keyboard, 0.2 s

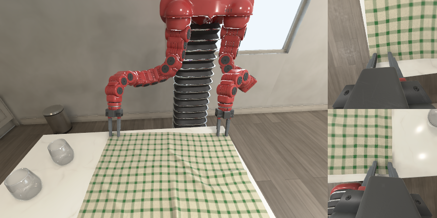R -277 565 591, -4 87 -48, -100 0 9, 32. L 296 565 582, 0 95 -31, -100 0 1, 32. Camera 582, -1 57 82, 100 2 0

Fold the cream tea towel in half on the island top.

R> f1 L> a1 f2
